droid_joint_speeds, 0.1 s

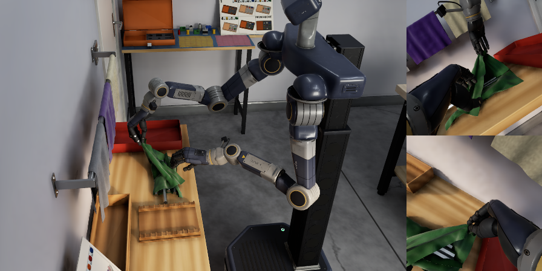R joints 12 52 -35 67 26 -80 27, 636 -100 122, -13 18 -98, 99 0 -14, 0, tips 15 41 125, 25 50 126, 4 50 125, -13 47 121, -27 49 110. L joints 87 13 -132 101 -48 -34 68, 479 -5 59, 56 -24 -79, -79 13 -60, 40, tips 15 -19 124, 21 -74 126, 4 -74 126, -12 -75 122, -28 -76 109. Torso joints 594. Base. Camera 557 1322 1057, -11 -83 -54, -99 12 1

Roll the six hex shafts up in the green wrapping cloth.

[0.00, -0.01, 0.00, 0.00, 0.00, 0.01, 0.00, 1.00, 0.000, 0.000, 0.000, 0.000, 0.000, 0.000, 0.000, 0.000, 0.000, 0.000, 0.000, 0.000, 0.000, 0.000, 0.000, -0.17, -0.01, -0.06, -0.29, -0.94, -0.09, 0.92, 0.58, 0.000, 0.000, 0.000, 0.000, 0.000, 0.000, 0.000, 0.000, 0.000, 0.000, 0.000, 0.000, 0.000, 0.000, 0.000, 0.005, 0.000, 0.000, 0.00]
